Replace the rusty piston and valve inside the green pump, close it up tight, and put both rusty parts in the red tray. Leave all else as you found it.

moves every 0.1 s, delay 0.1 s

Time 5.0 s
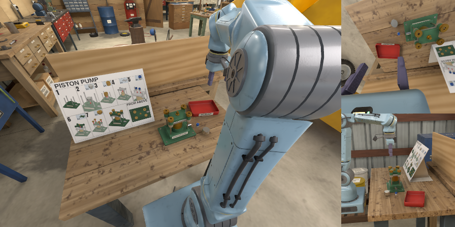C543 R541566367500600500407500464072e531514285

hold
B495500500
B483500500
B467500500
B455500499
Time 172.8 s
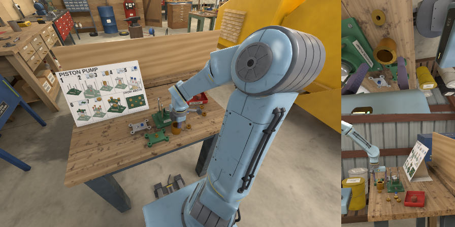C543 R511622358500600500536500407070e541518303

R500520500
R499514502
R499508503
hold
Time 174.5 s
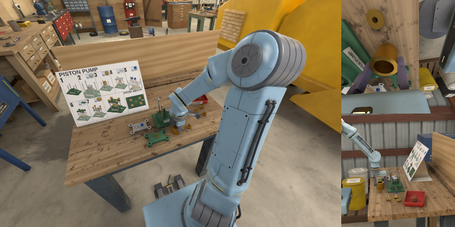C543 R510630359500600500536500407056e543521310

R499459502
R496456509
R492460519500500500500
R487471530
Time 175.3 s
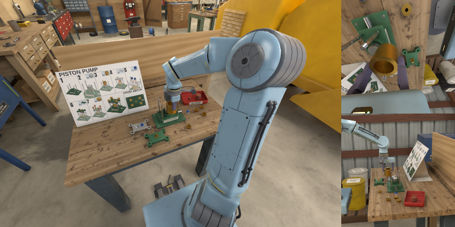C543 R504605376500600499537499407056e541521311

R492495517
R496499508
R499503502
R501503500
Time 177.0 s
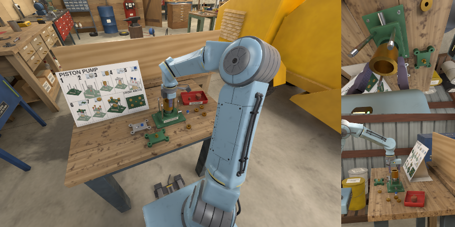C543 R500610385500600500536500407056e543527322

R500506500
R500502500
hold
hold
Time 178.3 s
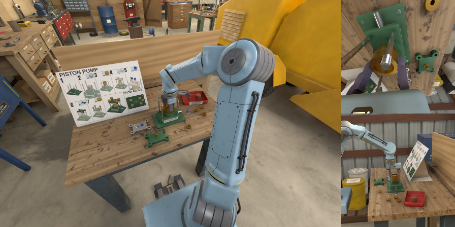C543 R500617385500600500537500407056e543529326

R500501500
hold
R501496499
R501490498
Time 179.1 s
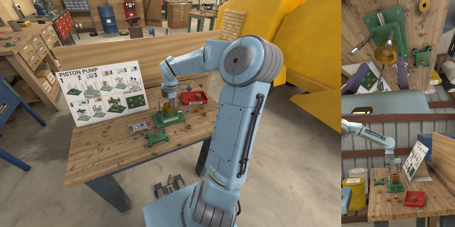C543 R501608384500600500536500407070e542526320

R482473492
R470492486
R461506482
R457513479e486503508
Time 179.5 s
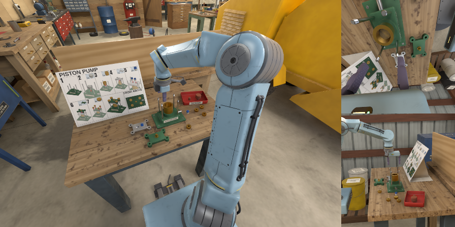C543 R490597379500600500536500407070e538523316

R458517479e486505511
R457519479
R459523479
R463530482
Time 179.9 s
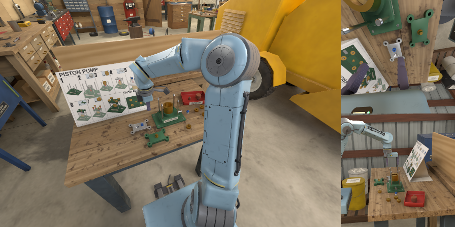C543 R471604370500600500537500407070e531524320

R472537487
R482543492
R492539496
R497528498
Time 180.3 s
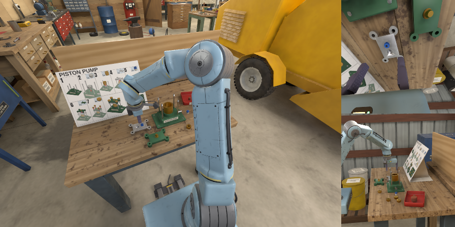C543 R461621365500600500537500407070e523529328

R499516499
R500509500
hold
R501501500
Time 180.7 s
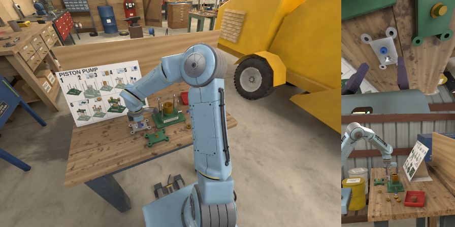C543 R460628365500600500536500407070e521532332

R500500500
hold
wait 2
R500506500
R500513500
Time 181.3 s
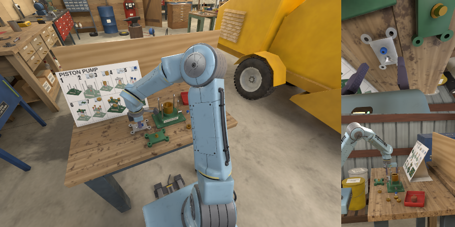C543 R460628365500600500536500407070e521532332

R500521500
R500523501e497511514
R499517502
R499509503
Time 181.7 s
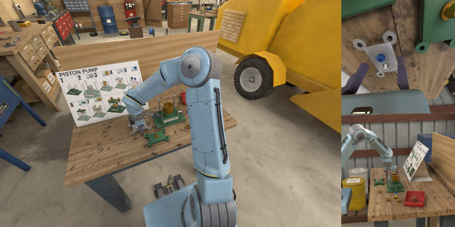C543 R460636365500600500537500407070e519536337

R499503502
hold
hold
R500500500500500500472
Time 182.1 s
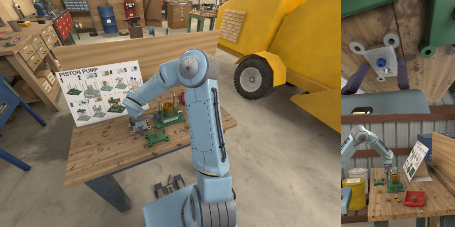C543 R460638366500600500536500407070e519537339

hold
hold
hold
hold
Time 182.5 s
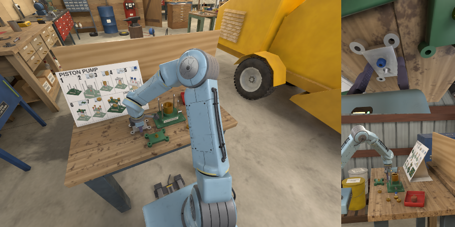C543 R460638366500600500536500407055e519537339

hold
hold
hold
R500492500
R500482500
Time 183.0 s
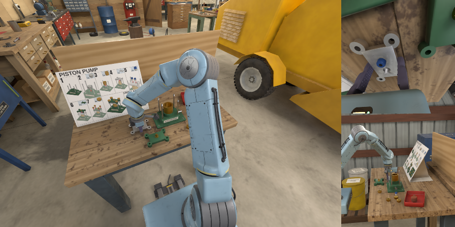C543 R460638366500600500536500407055e519537339

R500468500
R500457500
R500449500
R500449500
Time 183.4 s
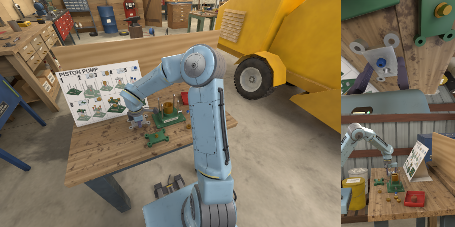C543 R460625366500600500536500407055e521532332

R501447500
R504450502
R512459509
R522469516e513495491
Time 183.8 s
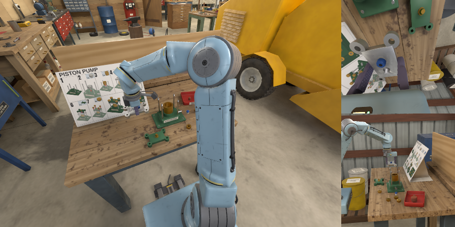C543 R461603366500600500537500407055e524525322

R533482523e517498497
R540492527e518499500
R543498529e518501502
R544499530e518503504
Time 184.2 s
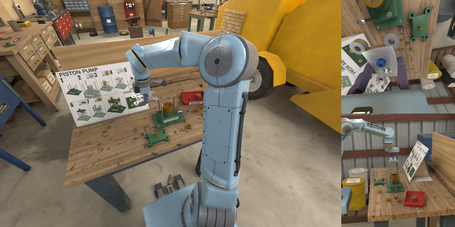C543 R474594375500600500537500407055e531524319

R542498529e517504505
R539498526
R528499519
R519500513
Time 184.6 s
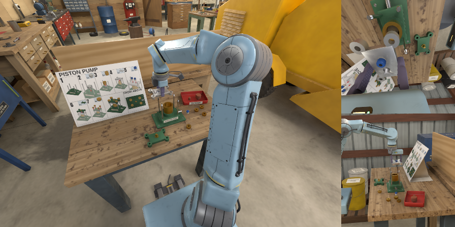C543 R492593387500600500537500407055e538525321

R509502506
R503504502
R500504500
R499502500
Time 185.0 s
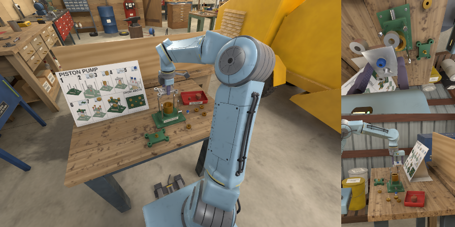C543 R498594390500600500537500407055e540526322

hold
R500500500
hold
R500500500
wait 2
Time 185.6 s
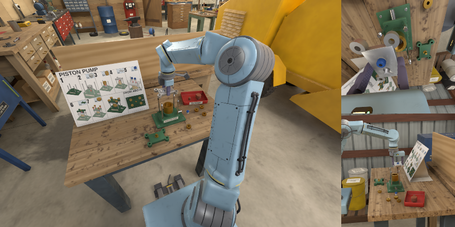C543 R498595390500600500537500407055e540526323

hold
R502502496
R504506491
R506508487
R506510486
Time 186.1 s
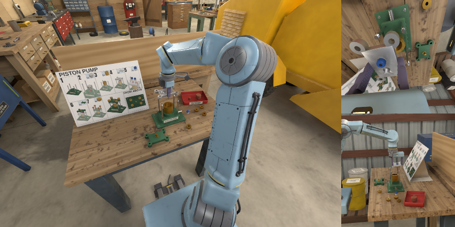C543 R499597389500600500537500407055e541526321

R504510491
R501509497
R500507500
R500506500
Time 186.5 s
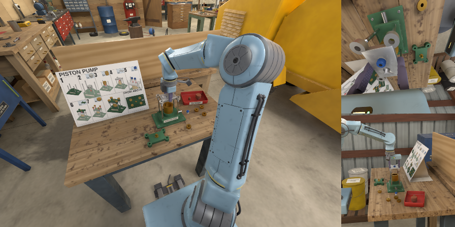C543 R500601385500600500536500407055e541525319

hold
hold
hold
hold
R500506500
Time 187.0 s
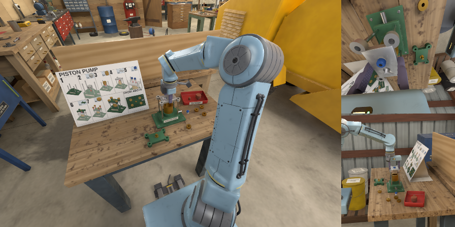C543 R500603385500600500536500407055e542525319

R500513500
R500518500
R500519500
R501515500
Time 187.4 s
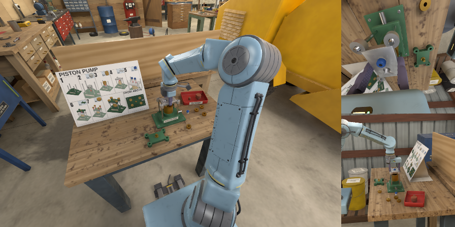C543 R500607385500600500537500407055e542526321

R501509500
R500504500
hold
hold
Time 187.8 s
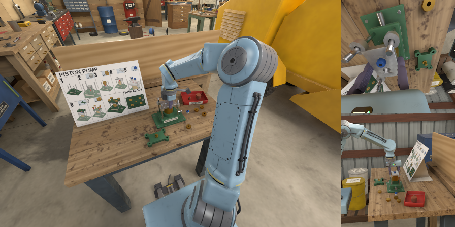C543 R500612385500600500537500407055e542527323

R500502500500500500515
hold
hold
hold
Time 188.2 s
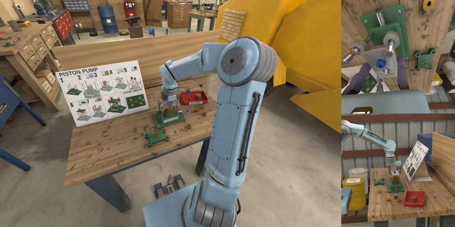C543 R500613385500600500537500407069e542527323

hold
hold
R500496499
R500489498
R501478498
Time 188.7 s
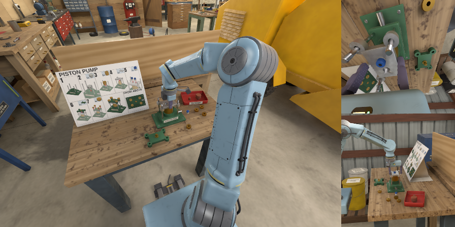C543 R500611384500600500537500407070e542527323

R502465499e500492486
R506462502500500500460e502494488
R514472508500500500460
R524487514500500500460
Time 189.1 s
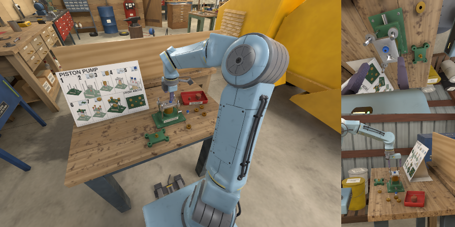C543 R502597385500600500537501407063e542524317

R535503519499500499470
R540515523
R541521524500500500500
R536528520
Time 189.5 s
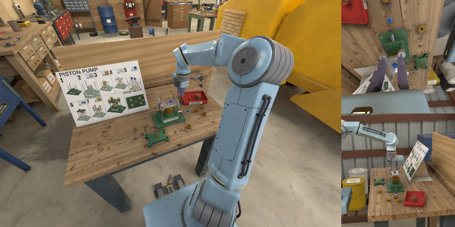C543 R518600393500600500537499407027e547526320

R528538515
R518546510
R508547505
R502541501e509514517
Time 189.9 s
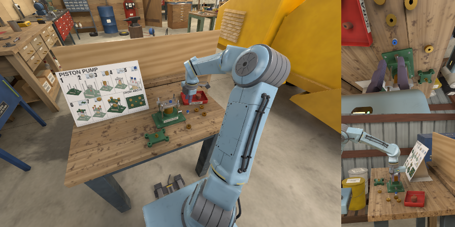C543 R529617399500600500537500407027e555532328

R500529500
R501517500
R500509500
R500504500
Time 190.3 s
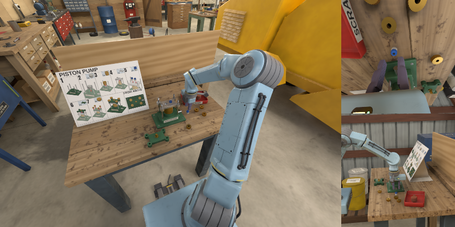C543 R529629399500600500537500407027e557537333

hold
hold
hold
R500504500
R501508500
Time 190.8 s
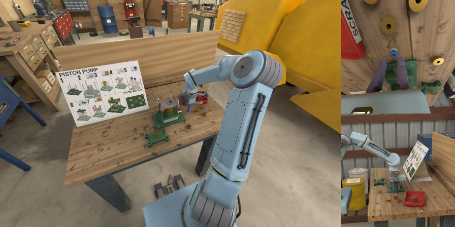C543 R529629399500600500537500407027e557538334

R501514500
R500517500
R499513501
R499506502
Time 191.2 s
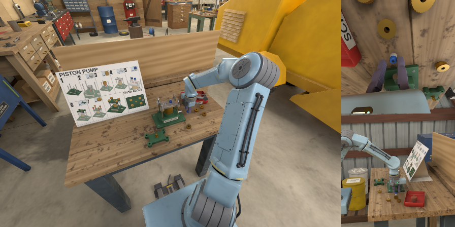C543 R529635399500600500537500407027e558540336

R500502502
hold
hold
R500500500500500500482
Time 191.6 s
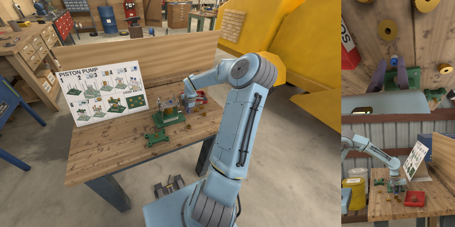C543 R529636400500600500537500407027e558541337

hold
hold
hold
hold
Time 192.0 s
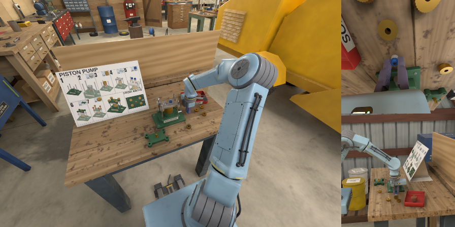C543 R529636400500600500537500407015e558541337

hold
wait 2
R499492500
R499481500
R500466499
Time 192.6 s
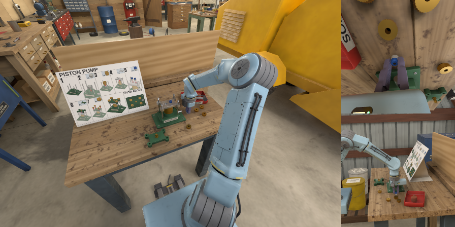C543 R529636400500600500537500407015e558540337

R501455499
R499448499
R495448499
R485454495e489487485
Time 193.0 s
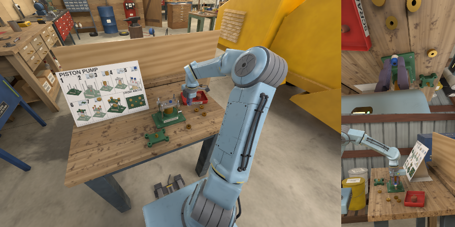C543 R529617399500600500536500407015e555533329

R472460490e486489487
R461472487
R455482485
R456489485
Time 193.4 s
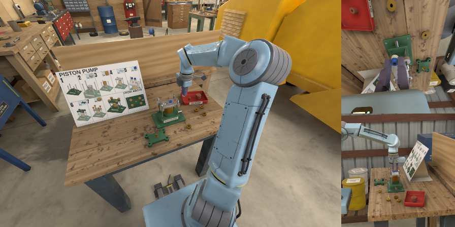C543 R518599396500600500537500407015e549528323

R464493487
R478502492
R489509496
R497511500
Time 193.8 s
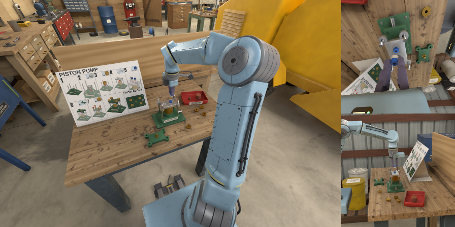C543 R502597391500600500537500407015e542526322

R499507500
R500505500
R500503500
hold
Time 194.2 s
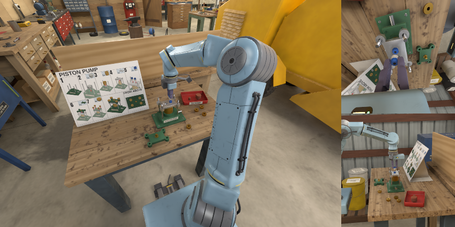C543 R501600391500600500537500407015e542527323

R500501500
hold
hold
hold
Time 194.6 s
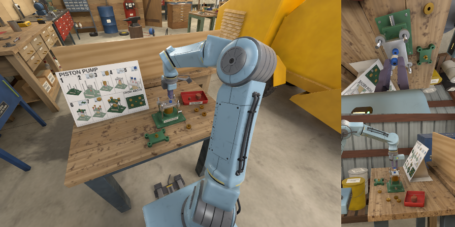C543 R501601391500600500537500407015e542527323

R494504497
R488509494
R486512494
R489513495
